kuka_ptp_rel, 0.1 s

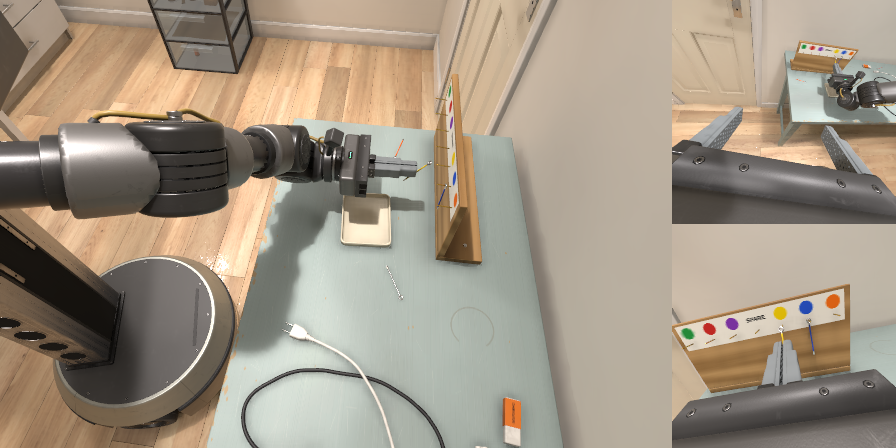R joints 75 -9 -131 55 -22 -83 -29, 748 -44 113, 97 -25 3, -25 -97 1, 1. L joints 36 98 -23 139 -46 -4 -67, 446 387 330, 70 -36 -62, -46 -89 0, 110. Torso joints 748. Base. Camera 550 -484 642, 8 54 -84, 99 -14 0

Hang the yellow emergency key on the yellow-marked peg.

R: PTP_REL {A1 -0.10, A2 -0.12, A3 -0.22, A4 -0.38, A5 0.19, A6 0.10, A7 0.07}
R: GRIP(0.1)
L: PTP_REL {A1 0.01, A2 0.04, A3 -0.09, A4 -0.04, A5 0.08, A6 0.02, A7 -0.06}
